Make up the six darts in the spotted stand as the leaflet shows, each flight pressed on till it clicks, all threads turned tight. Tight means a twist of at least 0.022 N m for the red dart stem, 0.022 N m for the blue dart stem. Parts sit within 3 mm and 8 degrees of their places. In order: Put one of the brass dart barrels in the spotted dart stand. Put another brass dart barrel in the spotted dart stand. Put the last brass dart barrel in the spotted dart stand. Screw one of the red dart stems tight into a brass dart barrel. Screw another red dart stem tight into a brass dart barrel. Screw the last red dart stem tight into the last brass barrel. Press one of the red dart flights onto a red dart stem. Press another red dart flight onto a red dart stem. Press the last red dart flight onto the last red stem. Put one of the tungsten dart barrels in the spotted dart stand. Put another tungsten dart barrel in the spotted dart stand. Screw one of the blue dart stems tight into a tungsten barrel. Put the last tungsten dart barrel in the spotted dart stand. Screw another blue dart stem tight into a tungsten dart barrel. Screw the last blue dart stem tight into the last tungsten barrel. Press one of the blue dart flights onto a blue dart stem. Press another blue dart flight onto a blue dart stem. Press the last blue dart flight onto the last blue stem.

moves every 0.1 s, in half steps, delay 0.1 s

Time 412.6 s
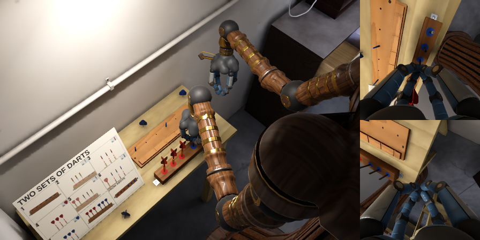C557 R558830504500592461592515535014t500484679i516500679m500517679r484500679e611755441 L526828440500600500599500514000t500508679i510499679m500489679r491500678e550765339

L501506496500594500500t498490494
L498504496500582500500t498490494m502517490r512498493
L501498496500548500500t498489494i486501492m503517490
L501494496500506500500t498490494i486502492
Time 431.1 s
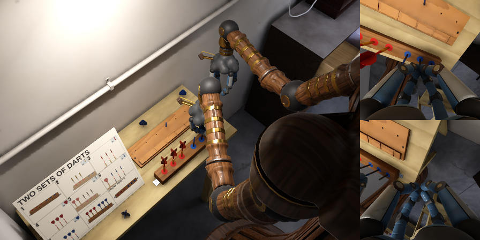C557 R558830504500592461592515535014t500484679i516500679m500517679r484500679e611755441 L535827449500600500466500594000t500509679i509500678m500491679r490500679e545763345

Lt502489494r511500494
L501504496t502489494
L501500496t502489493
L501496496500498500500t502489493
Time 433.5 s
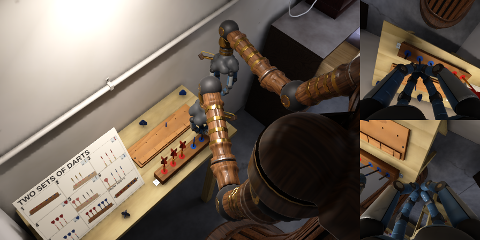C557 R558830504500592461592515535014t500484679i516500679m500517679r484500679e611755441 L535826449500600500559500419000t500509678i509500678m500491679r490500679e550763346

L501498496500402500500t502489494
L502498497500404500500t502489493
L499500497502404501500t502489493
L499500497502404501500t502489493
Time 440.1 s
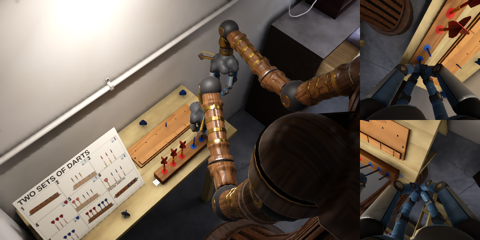C557 R558830504500592461592515535014t500484679i516500679m500517679r484500679e611755441 L535826449500600500425500433000t500509678i508500678m500491679r490500679e548763345

L499500497500402500500t502489493m501517489
L501500498500402500500t502489494
L499498497500404500500t502489494
L501498496500404500500t502489494e513500506
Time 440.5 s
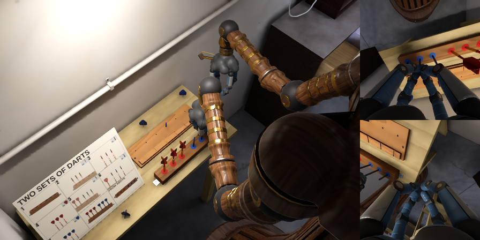C557 R558830504500592461592515535014t500484679i516500679m500517679r484500679e611755441 L535827449500600500491500400000t500509679i508500678m500491679r490500679e549763346

L501498496500402500500t502489493m501517490
L502498497500404500500t502489493
L499498497502404501500t502489493
L499500497502402501500t502489493
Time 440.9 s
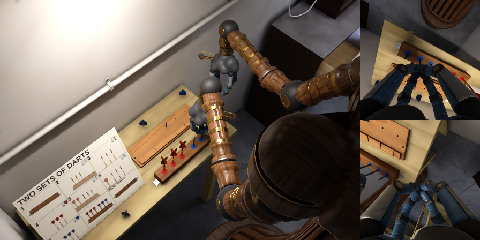C557 R558830504500592461592515535014t500484679i516500679m500517679r484500679e611755441 L535826449500600500560500420000t500509678i508500678m500490679r490500679e551763346

L499498497500402500500t502489494
L499498497501404498500t502489494
L502498497501404498500t502489494
L501498496500402500500t502489493r512500493
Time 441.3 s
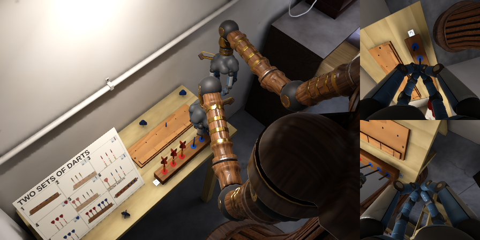C557 R558830504500592461592515535014t500484679i516500679m500517679r484500679e611755441 L535826449500600500598500482000t500509679i508500678m500491679r490500679e552763346

L499498497500404500500t502489493i487500492
L499500497502404501500t502489493
L501498498502404501500t502489493
L499498497500402500500t502489493
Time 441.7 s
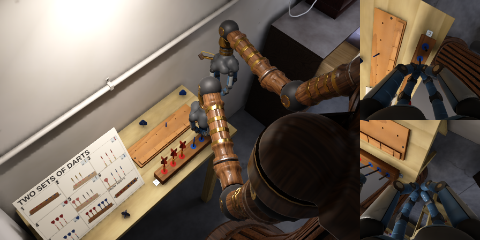C557 R558830504500592461592515535014t500484679i516500679m500517679r484500679e611755441 L535827449500600500584500554000t500509678i508500678m500490679r490500679e554763346

L499498497500402500500t502489494
L501498496500404500500t502489494
L499500497502416501500t502489493
L501506498502452501500t502489493
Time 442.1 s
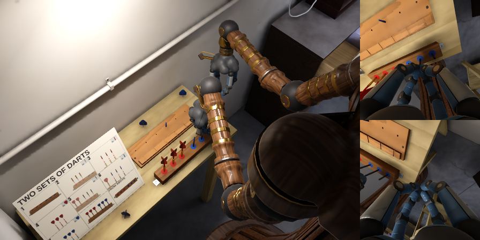C557 R558830504500592461592515535014t500484679i516500679m500517679r484500679e611755441 L535826449500600500527500596000t500509679i508500678m500491679r490500679e555763346

L501510496500498500500t502489493
L501508496500548500500t502489493
L499506497500584500500t502489494i488500493r511499494
L499506497500598500500t502489494
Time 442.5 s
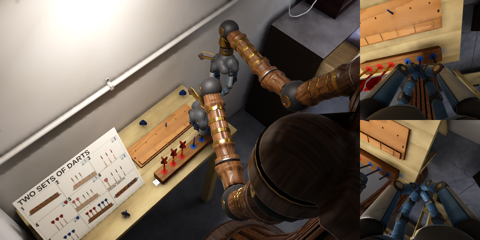C557 R558830504500592461592515535014t500484679i516500679m500517679r484500679e611755441 L535827449500600500537500593000t500508678i508500678m500490679r490500679e554763346

L501506496500600500500t502489493i487501492
L499506494500600500500t502489493
L499506494500600500500t502489493
L499506494500600500500t502489493i487500492
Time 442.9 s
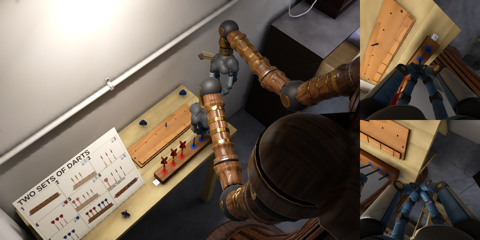C557 R558830504500592461592515535014t500484679i516500679m500517679r484500679e611755441 L535827449500600500590500543000t500508678i508500678m500490679r490500679e553763346

L501506496500600500500t502489493
L501506496500600500500t502489493
L501506496500600500500t502490494m500518489
L501506496497600501500t502490494
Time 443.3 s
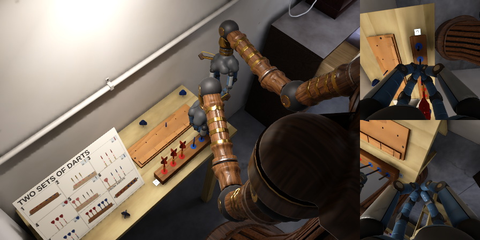C557 R558830504500592461592515535014t500484679i516500679m500517679r484500679e611755441 L536827449500600501592500461000t500508678i508500678m500491679r490500679e551763346

L499506494499598502500t502489494
L501506496500598500500t502489494
L501506496498600499500t502489493
L501506496498600499500t502489493
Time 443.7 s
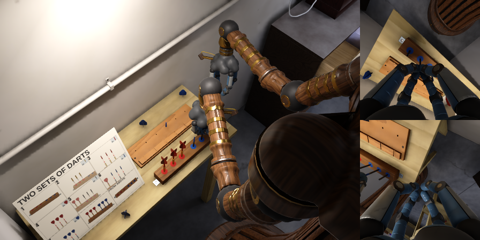C557 R558830504500592461592515535014t500484679i516500679m500517679r484500679e611755441 L535827449500600500550500414000t500509678i508500678m500491679r490500679e550763346

L499506494500600500500t502489493
L501506496500600500500t502490494m501518489e501498503
L501506496500600500500t502490494
L502506494500600500500t502489494
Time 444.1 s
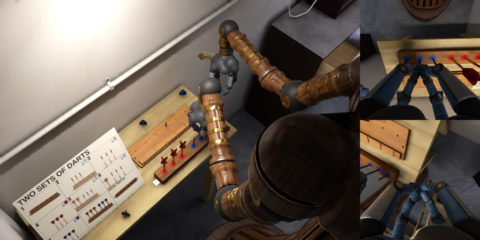C557 R558830504500592461592515535014t500484679i516500679m500517679r484500679e611755441 L535827449500600500478500402000t500509678i508500678m500491679r490500679e550763346

L500506493499598502500t502489494
L501506496499598502500t502489493
L501506496500600500500t502489493
L501506496500600500500t502489493
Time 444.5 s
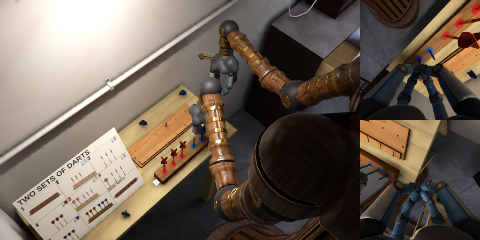C557 R558830504500592461592515535014t500484679i516500679m500517679r484500679e611755441 L535827449500600500418500443000t500509678i508500678m500491679r490500679e548763345

L501506496499600502500t502489494
L501506496499600502500t502489494
L502506494498600499500t502489494
L502506494498600499500t502489493
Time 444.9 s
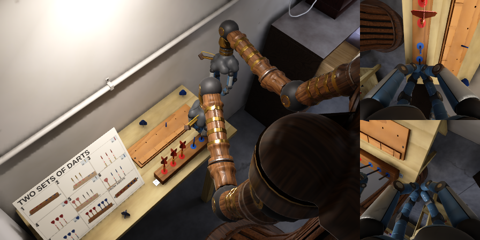C557 R558830504500592461592515535014t500484679i516500679m500517679r484500679e611755441 L535827449500600500401499514000t500509679i508500678m500491679r490500679e547763345

L501506496500600500500t502489493r512499493
L499506494500598500500t502489493
L501506496500598500500t502489494i488500493
L501506496500592500500t502489494
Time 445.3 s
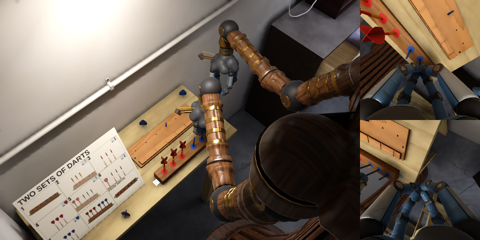C557 R558830504500592461592515535014t500484679i516500679m500517679r484500679e611755441 L535827449500600500436500577000t500509678i508500678m500491679r490500679e545763345

L499506494500558500500t502489494
L501506496500522500500t502489493
Lt502489493i487501492
Lt502489493
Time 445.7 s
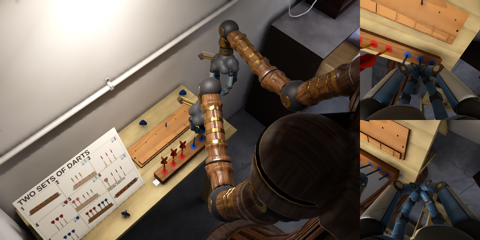C557 R558830504500592461592515535014t500484679i516500679m500517679r484500679e611755441 L535827449500600500467500594000t500508678i508500678m500491679r490500679e545763345

Lt502489494
L501500496t502489494i488500493
L501494496500496500500t502489494
L501494496500460500500t502489493i487500492
L499496497500422500500t502492495i491500495m500514492r507499496
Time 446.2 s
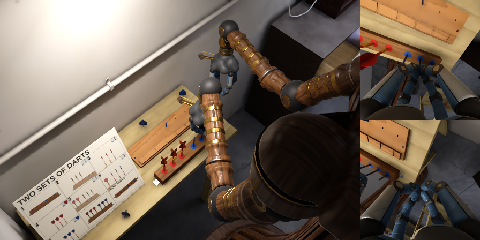C557 R558830504500592461592515535014t500484679i516500679m500517679r484500679e611755441 L535827449500600500454500589000t500509679i509500678m500491679r490500679e545763345

L499498497500406500500t502492495r508499496
L499498497500404500500t502491495i489500494m500516491r510499495
L501498496500402500500t502489493i487500492m501518489r512499493
L501498496500402500500t502489493
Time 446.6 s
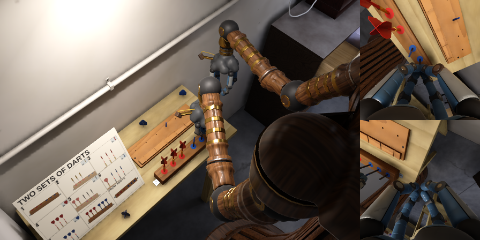C557 R558830504500592461592515535014t500484679i516500679m500517679r484500679e611755441 L535827449500600500407500536000t500509679i509500678m500491679r490500679e546763345

L499498497500404500500t502489493
L499498497500404500500t502489493
L499498497500404500500t502489494
L501498498500404500500t502489494
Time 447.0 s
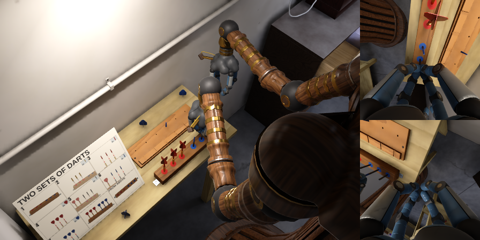C557 R558830504500592461592515535014t500484679i516500679m500517679r484500679e611755441 L535827449500600500407500463000t500509678i509500678m500491679r490500679e547763345

L502500497500402500500t502489494
L501500496500402500500t502489493
L499498497500404500500t502489493e512498508
L499498497500404500500t502489493
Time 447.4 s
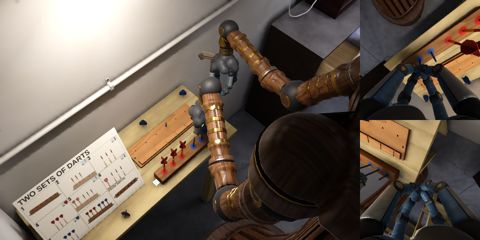C557 R558830504500592461592515535014t500484679i516500679m500517679r484500679e611755441 L535827449500600500456500410000t500509678i509500678m500491679r490500679e549763346

L502498497500402500500t502489493
L499498497500402500500t502489493
L499498497500404500500t502489494m500518489
L499500497500404500500t502489494
